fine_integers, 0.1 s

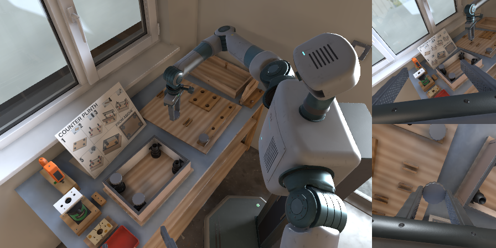R 471 -395 179, 0 0 -100, 37 93 0, 54. L 506 321 546, 44 -80 -41, -90 -38 -21, 128. Base. Camera 383 482 1205, 2 -62 -78, -100 -4 0
47060,-39450,17889,5965,30817,-1,5405,50585,32086,54613,18475,-14057,13693,12800,0,0,0

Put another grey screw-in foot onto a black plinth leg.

47779,-34714,17710,248,31315,35,4405,50571,32082,54613,18460,-14060,13710,12800,-3,1,-1
